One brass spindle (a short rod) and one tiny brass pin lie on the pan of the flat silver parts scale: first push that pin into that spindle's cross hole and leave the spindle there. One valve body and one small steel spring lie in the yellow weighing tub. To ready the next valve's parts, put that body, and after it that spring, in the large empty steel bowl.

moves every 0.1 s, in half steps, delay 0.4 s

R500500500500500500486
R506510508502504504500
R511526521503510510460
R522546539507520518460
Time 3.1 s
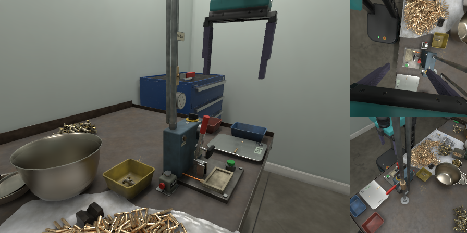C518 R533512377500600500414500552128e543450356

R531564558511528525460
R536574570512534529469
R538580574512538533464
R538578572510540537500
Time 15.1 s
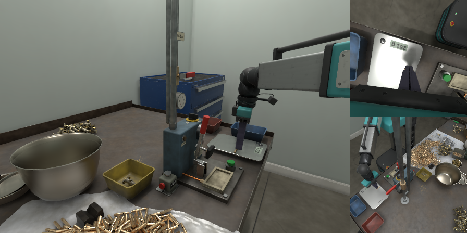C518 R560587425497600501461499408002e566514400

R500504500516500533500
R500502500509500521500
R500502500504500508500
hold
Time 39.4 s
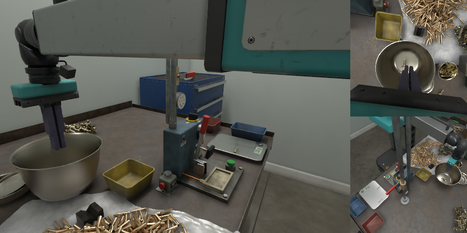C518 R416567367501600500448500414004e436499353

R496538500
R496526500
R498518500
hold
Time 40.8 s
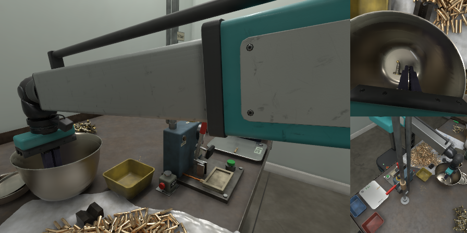C518 R413593366500600500448500414004e433519353

hold
hold
hold
hold
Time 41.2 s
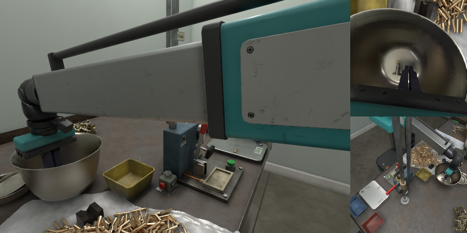C518 R412593366500600500448500414004e433520353

hold
R500500500500500500514
R500500500500500500511
hold
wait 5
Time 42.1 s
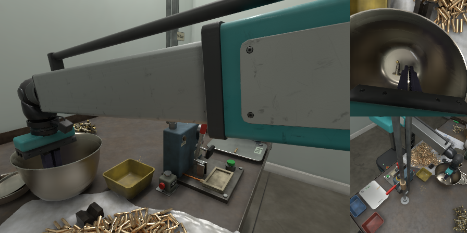C518 R412593366500600500448500414015e433520353

R500482500
R502462500500500500506
R502436500
R506420498500500500513
R510406497
R514396493500500500526
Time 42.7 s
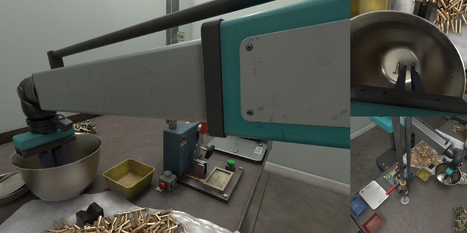C518 R412591366500600500448500414015e433519353

R517392489
R517396489500500500506
R515416491
R510436493498500498503
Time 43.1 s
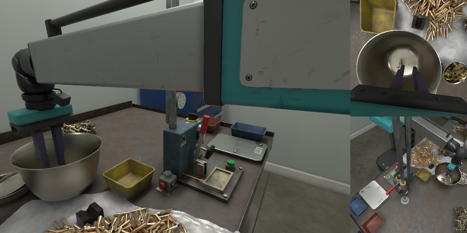C518 R414574366500600500448500414038e435505352

R506456496
R502470498500500500500
R502484498
hold
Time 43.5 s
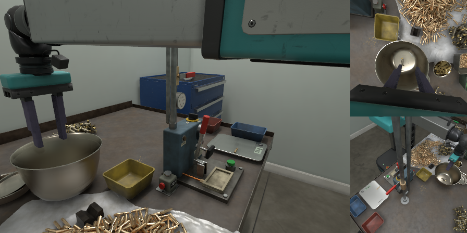C518 R417554364500600501448500414050e438486350

hold
hold
hold
hold
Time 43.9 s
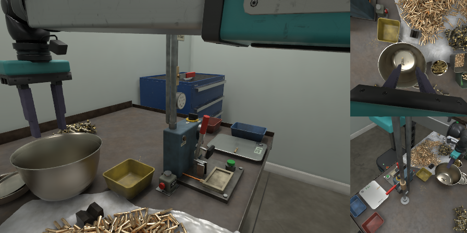C518 R418548363500600500448500414050e439480349

hold
hold
hold
hold
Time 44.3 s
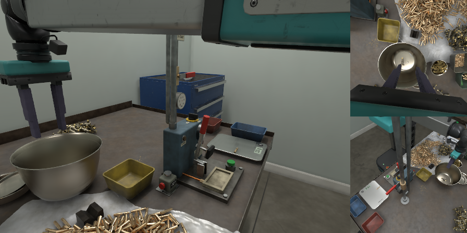C518 R418549363500600500448500414050e439480349

hold
hold
hold
hold
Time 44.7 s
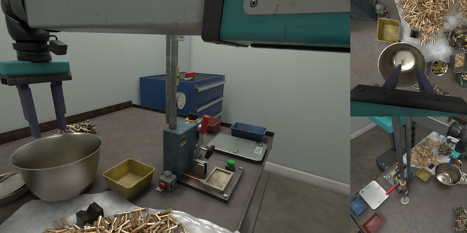C518 R418549363500600500448500414050e439480349

done
